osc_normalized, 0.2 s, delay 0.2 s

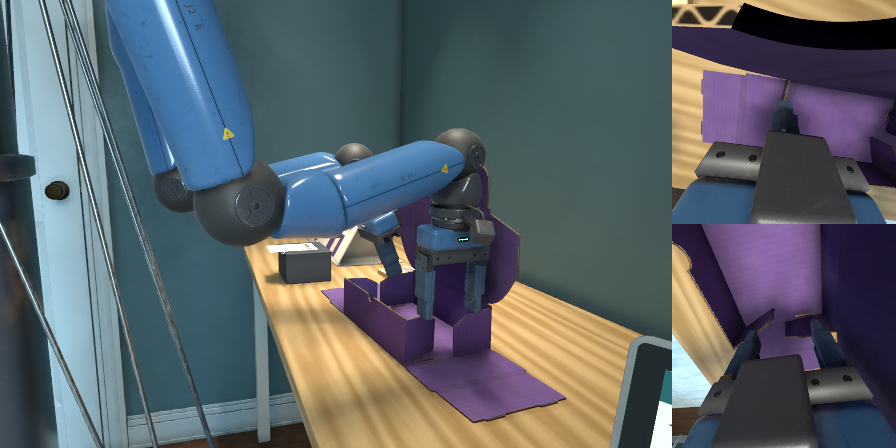R 497 -137 79, 1 3 -100, 100 0 1, 73. L 519 86 79, 38 0 -92, 0 -100 -1, 0. Base. Camera 111 -692 309, 34 93 -16, 94 -35 0

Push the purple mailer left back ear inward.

[0.000, 0.000, 0.000, 0.000, 0.000, 0.000, -0.58, -0.011, 0.005, 0.034, 0.000, 0.000, 0.000, 1.00, 0.000, 0.000, 0.000]
